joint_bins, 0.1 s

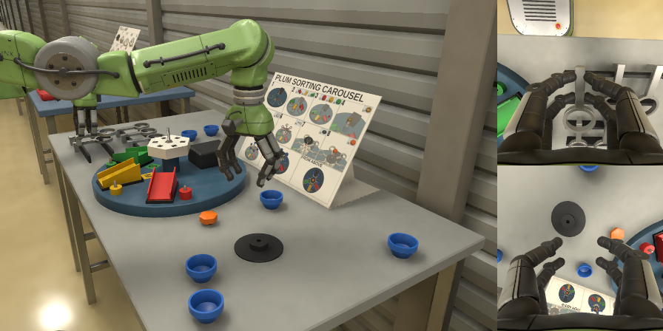R joints 21 13 52 37 135 127 -8, 560 -378 154, 0 0 -100, -53 85 0, 51, tips 19 -33 147, 18 34 147, -18 34 146, -18 -34 147. L joints 17 -23 43 86 117 148 12, 369 298 87, -12 0 -99, 0 100 0, 9, tips 18 12 145, 18 -13 145, -18 -13 145, -18 12 145. Torso joints 798. Base. Camera 159 -1019 489, 49 78 -39, 85 -53 0

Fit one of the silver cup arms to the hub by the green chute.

128 128 128 128 128 128 128 103 128 128 128 128 128 128 128 128 128 128 128 128 121 133 126 129 125 135 147 0 128 128 128 128 128 128 128 128 128 128 128 128 128 128 128 128
